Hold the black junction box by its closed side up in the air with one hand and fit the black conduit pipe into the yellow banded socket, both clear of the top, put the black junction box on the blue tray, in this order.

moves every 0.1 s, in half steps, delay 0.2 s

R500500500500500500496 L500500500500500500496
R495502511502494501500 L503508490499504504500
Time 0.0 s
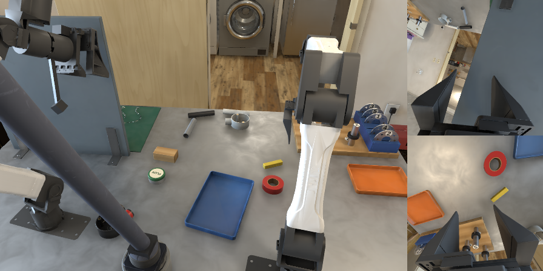C536 R566631415499600497404500528075 L431585433542554573410520537075

R485504527506484500496 L507518477499510510496
R475506547513470500500 L510532455498516514500
R461508563517456499497 L508542435495520517496
R449508576520444498500 L498548420489518515500
R440508586522436496496 L490552411486516512496
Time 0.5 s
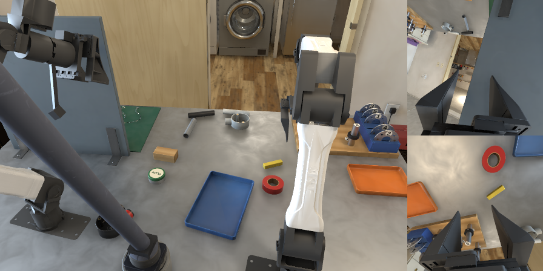C536 R562631421499600502401499515064 L432588427544557569411515544063

R432508592523432494500 L483558407482514509500
R428510597525430495496 L479564406479514508497
R427512599525430495500 L479568406476518511500
R427512601525430495496 L483572407472522514496
R427512601525430495500 L495578408470530522500
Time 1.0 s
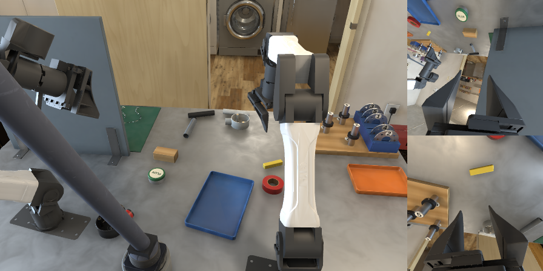C536 R548633441497598520407504464056 L430601406549569554418515555056

R427512599527430494496 L503580415470538528496
R428512597529430494500 L513574418475548532500
R428512595530432492496 L522566423479554533496
R427512594531432493500 L526558424485560533500
R423510593532432491497 L525556428491560535496
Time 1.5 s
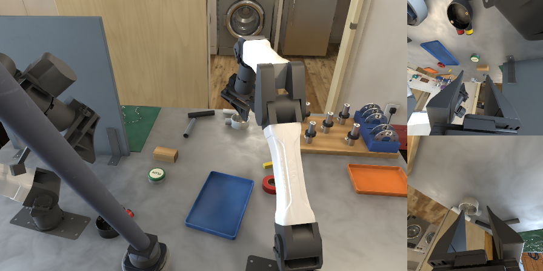C536 R532635464486592536441521422044 L430618386545587522436513576044

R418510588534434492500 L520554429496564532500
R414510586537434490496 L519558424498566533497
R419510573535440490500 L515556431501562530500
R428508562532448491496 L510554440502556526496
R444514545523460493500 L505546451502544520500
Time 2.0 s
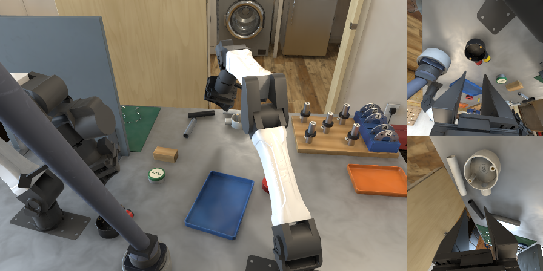C536 R514637485469582549489548413037 L436631370525597503478503597037

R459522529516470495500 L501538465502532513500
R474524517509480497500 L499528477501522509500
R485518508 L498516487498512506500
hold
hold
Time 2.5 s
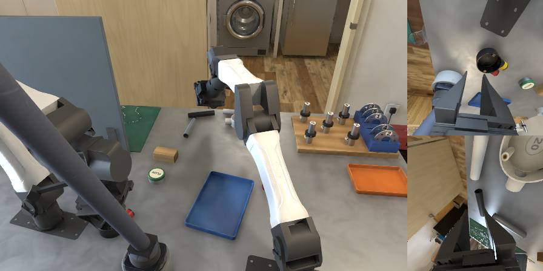C536 R504639494459575552513561422033 L437639362515599502505498600033

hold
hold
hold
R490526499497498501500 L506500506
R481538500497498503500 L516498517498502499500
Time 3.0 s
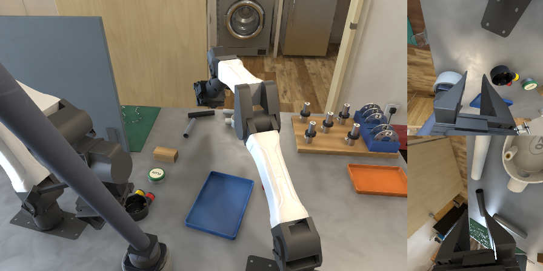C536 R504639494459575552513562422033 L437639362514599500506499600033

R478552504496498505500 L523498528
R479556506498498506500 L525498535498504499500
R484548510 L524500537497508501500
R488534511499500502497 L524504539497510501500
R489526507 L522510536495512503500
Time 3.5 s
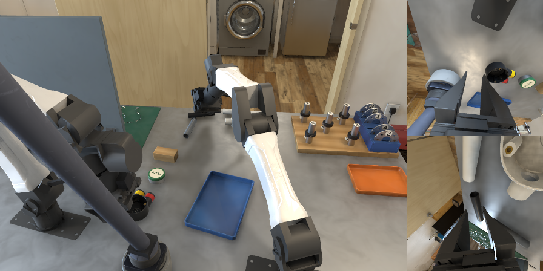C536 R500648495457574551512561422033 L440639367513599499508500600033

R491520503498500499495 L520514536495512503500
R493514502 L514518529496512505500
R495512503 L506520521496508505500
L501516511497506503500
hold
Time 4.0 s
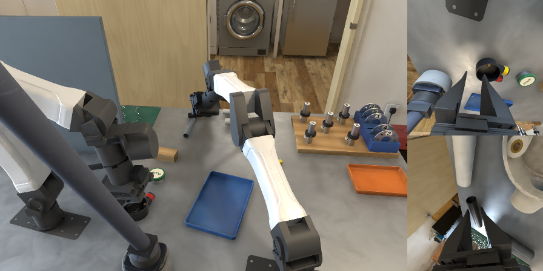C536 R499651497457574551512561422025 L444642375510599496517503599033

R498510499
hold
hold
R496512499498500499495 L505514497500498500500
R497514501 L510526495498496499500
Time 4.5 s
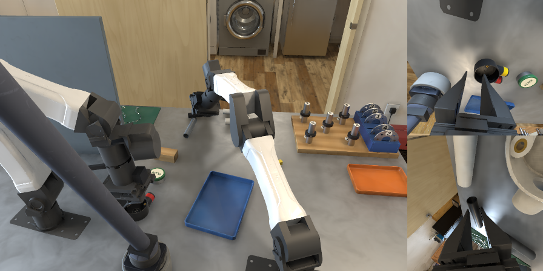C536 R499651497457574552512562422025 L444644376509599495518503598033

R497516501 L512542495497494501500
R496518501 L510548495497494501500
R497518501 L508546496498496499500
R497520501 L503538497
R498522499 L501524498
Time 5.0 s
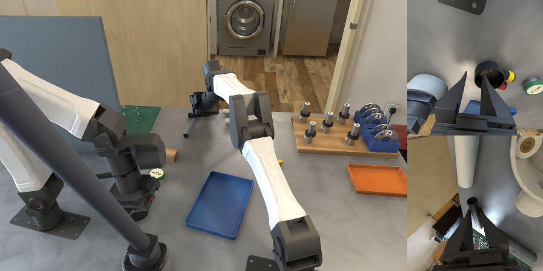C536 R499652498456574552512562422020 L446651375509599494515504599033

hold
hold
hold
R499522496494500498480 L498502499499500502467
hold
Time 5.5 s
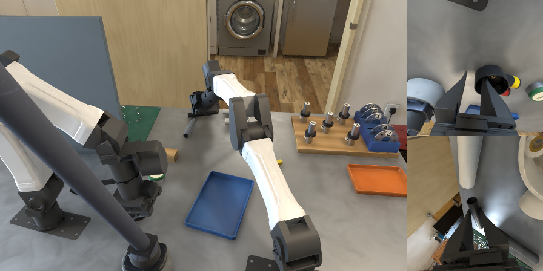C536 R498652498456573552512563423020 L447655375510599494515504599033

hold
R499522491
R504510489 L501488503
R509488484 L507462511498500499500
R508456480496500499500 L513438519499500497500
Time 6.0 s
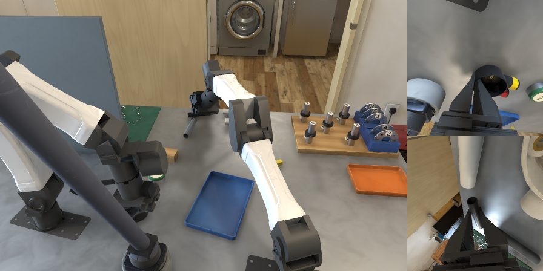C536 R499651499457573553512563423019 L447655375510599494515505599004

R510420482502500501500 L517424526
R507410490506500502500 L514436523
R505432497
L503486505
L501494503
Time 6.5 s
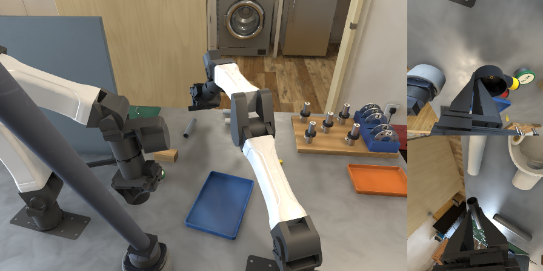C536 R500641495457574552512562422019 L449642379510599493515505599004

hold
R499486496501496503500 L504490501
R496472486503492503500 L503484503501502498500
R492462466508484507500 L508480509501508498500
R489452446517478514500 L511480518500514500500
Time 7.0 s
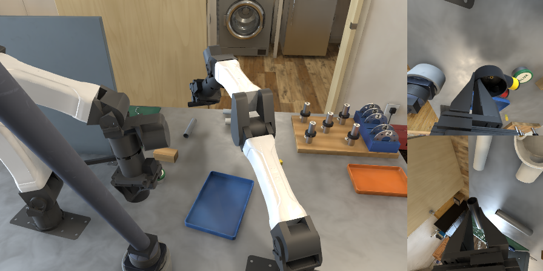C536 R500638495456573552513562423019 L449641380509599494515505599004

R488450423528474519500 L516478528502520501500
R492458405539474523500 L520480536503526499500
R497472390545476524500 L524478539501530498500
R501484381547478525500 L525478541499530497500
R506490378547480523500 L525476541499530497500
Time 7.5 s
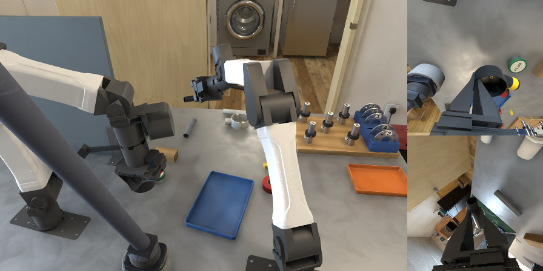C536 R498631479439558554517576438019 L452637385509599493529504596004

R510494375546480521500 L523476541499530497500
R510490375545482518500 L523474541499530497500
R505480376545484516500 L525474541499530496500
R498476384540484512500 L525478539501528496500
R490476396532486510500 L523482534501524496500
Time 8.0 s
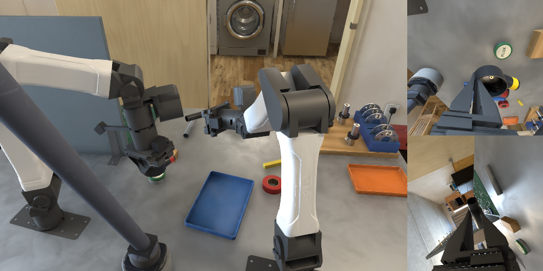C536 R499628452423524559509596472019 L457632394508599490551504586004

R488482417523490507500 L521486527501518498500
R485486441 L517488520501512498500
R487488462510496503500 L512492514
R491492481
hold
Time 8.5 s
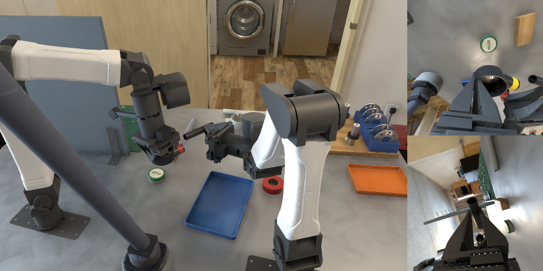C536 R497625433417509556504600491019 L462628400508599490564503577004

hold
R499496497500500500500
hold
hold
hold
R500494494503502499500
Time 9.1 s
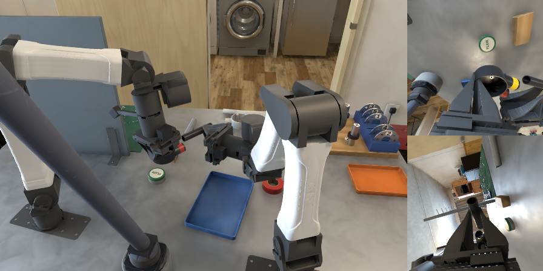C536 R496625431417507555504600493019 L462628401508599490564503577004

R500488485503504497500
R500484481504504493500
R500482479505504491500
R498484480506504494500
R496488480506504495500
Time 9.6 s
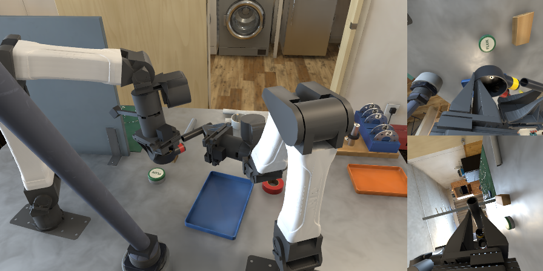C536 R496623429418509557507600494019 L462628401508599490564503577004

R495494484
R494494486
hold
R497496495
R499498497500500500500
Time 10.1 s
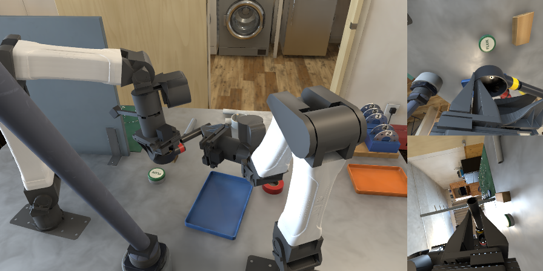C536 R495621425420510559509599496019 L462628401508599490564502577004

hold
hold
R492496498
R485494493503500499500
R484494491
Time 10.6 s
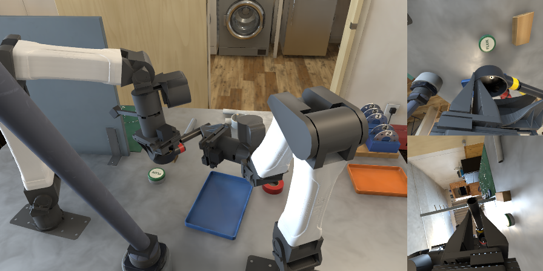C536 R495621425420510559509599496019 L462628401508599490564502577004

R486496491
hold
R495498494500498500500
hold
hold
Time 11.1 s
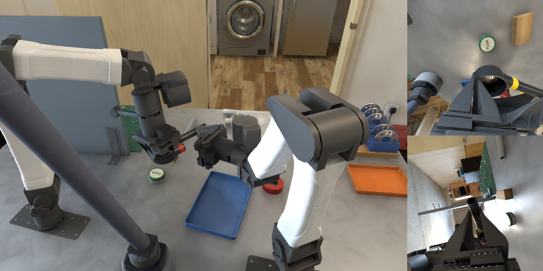C536 R492620424420510559510599497019 L462628401508599490564503577004

R492502493500500500500
R488504490497500501500
R482504484497498501500 L509498505501500496500
R476504478497492501500 L519496512504502493500
R465506466497482501500 L544492526512502483500
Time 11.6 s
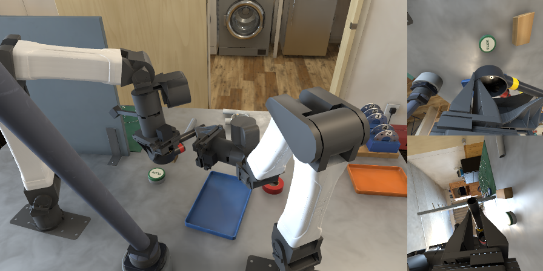C536 R491620423420510559510599496019 L462628401508599490564503577004

R454510454495472503500 L569486542519504472500
R436512436493460502500 L594476561528506458500
R421516419491448501500 L620464577538506447500
R406518397491436501500 L647452594545508436500
R391522378489424503500 L670438612555508425500
R379524358484412503500 L694420630563508413500
R370528340482402503500 L713404642572510403500
R368530337482400503500 L715400644572510403500
R372528341483402501500 L711402643
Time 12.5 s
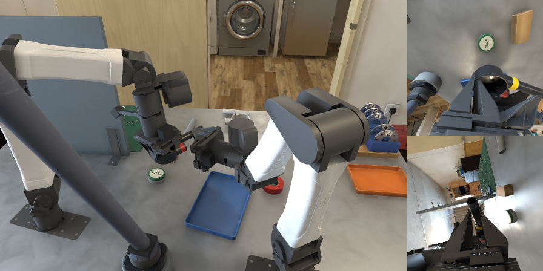C536 R488620420418509556508600496019 L464628401511599490564501577004

R383528359485412502500 L690416630565510413500
R395526379487424500500 L668432613557510426500
R408522398487436500500 L644446597549508436500
R421520417489446501500 L622458580539508447500
R436518436492458500500 L596470563532506458500
R452514454494468500500 L571482547524504470500
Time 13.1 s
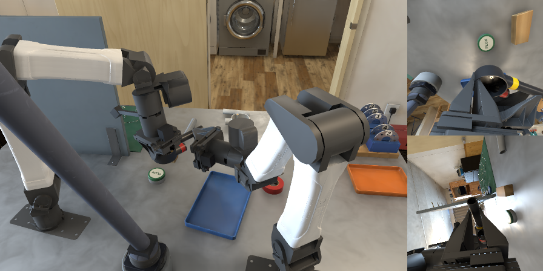C536 R489620421418509557508600497019 L464628401511599490564501577004

R469510472496480501500 L545488531515502479500
R487506488498492499500 L518494516507500492500
R503502503500504500500 L495496496499500504500
R519498514500512500500 L472498481494498513500
R522498515503514499500 L468500482491496514500
R519498514
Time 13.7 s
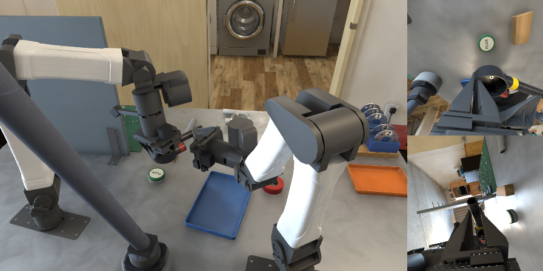C536 R490620421420509559509600496019 L462628401508599490564503576004

hold
hold
R510498507500506500500 L487500490496498505500
R505498504500502500526 L497498495499498502500
R503500503 L499498497499498502500
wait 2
R508498502
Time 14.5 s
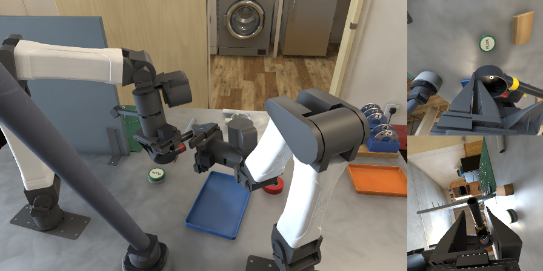C536 R490621421420509559509600496045 L462628401508599490564503577004

R523496493
R544492486 L501498496
R566486496502506501500 L517504484497498501500
R579482516503510499500 L537512470496498505500
R586488539500514500500 L559522453496496507500
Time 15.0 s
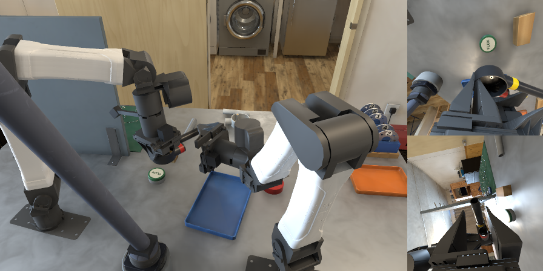C536 R495619420421509560508600496045 L462628400507599489564504577004

R586494552498514499500 L570528442497494510500
R586490554498514499500 L576532438498492508500
R589484551500514500500 L577536434496492505500
R591486545500514500500 L576538431497492501500
R589492543500512500500 L572540430498494499500
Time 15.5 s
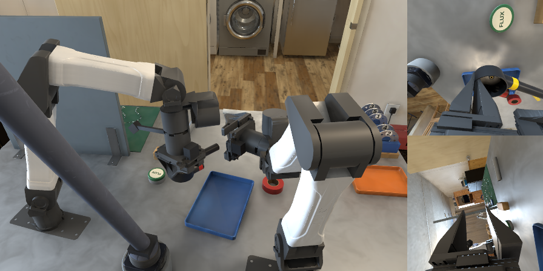C536 R515617430428510568508600495045 L476634388501599487560510579004

R577494536498510499500 L566548435497496495500
R560494529500508500500 L558556443496496492500
R536496518 L542560459
L525556474
L509550490
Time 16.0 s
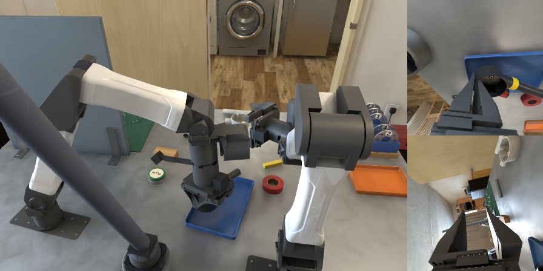C536 R532615438434510574508600494045 L490645374504599484556511582004

R501498503500500500500 L501544496
L499528497
L499514497
hold
hold
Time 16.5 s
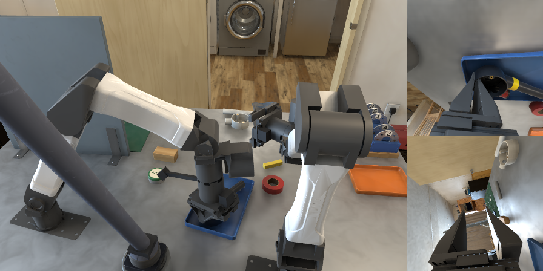C536 R533615438434510575508600494045 L493654372505599484556510582004

L498506499500500500512
L501502498
L503500499
L506492506
L508474502
L506454502
L497434503
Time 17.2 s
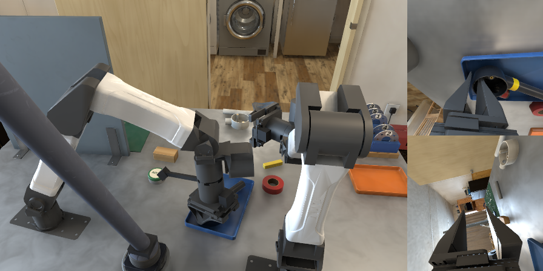C536 R533615438434510575508600494045 L493653373504599484556511582016

L489416503499500497514
L480406502
L475408500
L471426499501500498500
L470446501500500500500
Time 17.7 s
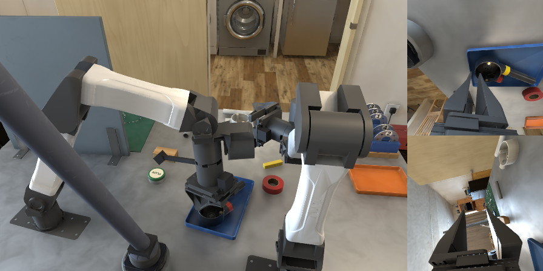C536 R533615438434510575508600494045 L491639373505599484556511582016

L479470502
hold
hold
hold
hold
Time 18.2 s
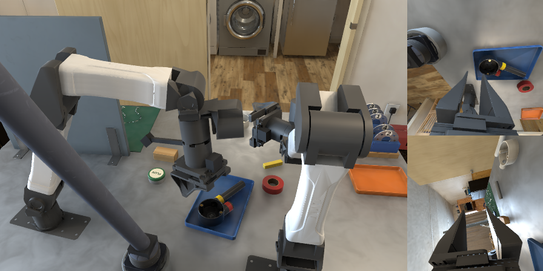C536 R533615438434510575508600494045 L486629373504599484557511582030

hold
hold
hold
hold
hold
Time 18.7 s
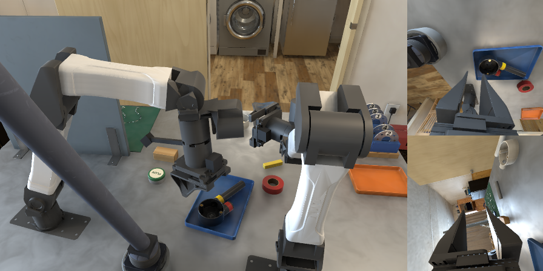C536 R533615438434510575508600494045 L486629373504599484556511582030

hold
hold
hold
hold
hold
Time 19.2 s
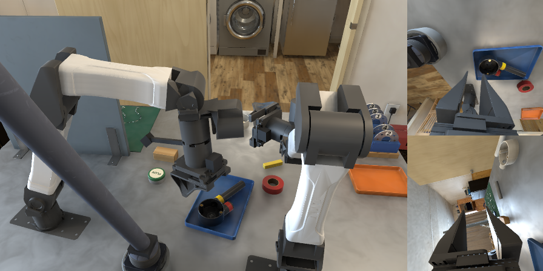C536 R533615438434510575508600494045 L486629373504599484556511582030

done
